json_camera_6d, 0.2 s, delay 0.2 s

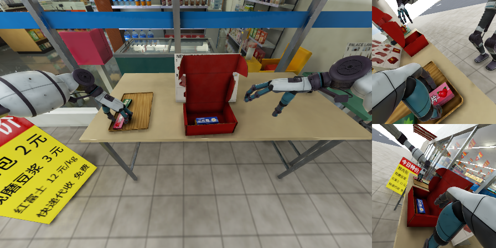R 346 -84 566, -28 55 79, -87 -50 4, 119, tips 21 -14 152, 30 129 154, 5 130 155. L -385 -25 721, -10 67 73, -99 -9 -5, 51, tips 21 -23 153, 30 -94 154, 6 -96 154. Base. Head 0 48. Camera 1345, 0 -67 -74
{"right": {"position": [0.346, -0.084, 0.566], "rotation": [-0.417, 0.673, -0.611, -0.865, -0.499, 0.040], "gripper": 0.119, "thumb": [0.021, -0.014, 0.152], "index": [0.030, 0.129, 0.154], "middle": [0.005, 0.130, 0.155]}, "left": {"position": [-0.385, -0.025, 0.721], "rotation": [-0.035, 0.736, -0.676, -0.995, -0.091, -0.048], "gripper": 0.051, "thumb": [0.021, -0.023, 0.153], "index": [0.030, -0.094, 0.154], "middle": [0.006, -0.096, 0.154]}, "base": [0.000, 0.000, 0.000], "head": [0.000, 0.837]}

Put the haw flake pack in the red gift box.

{"right": {"position": [0.345, -0.084, 0.567], "rotation": [-0.417, 0.673, -0.611, -0.866, -0.499, 0.041], "gripper": 0.119, "thumb": [0.021, -0.014, 0.152], "index": [0.030, 0.130, 0.154], "middle": [0.005, 0.130, 0.155]}, "left": {"position": [-0.383, -0.022, 0.724], "rotation": [-0.034, 0.736, -0.677, -0.994, -0.095, -0.053], "gripper": 0.043, "thumb": [0.021, -0.028, 0.152], "index": [0.030, -0.090, 0.154], "middle": [0.006, -0.093, 0.154]}, "base": [0.000, 0.000, 0.000], "head": [0.001, 0.837]}
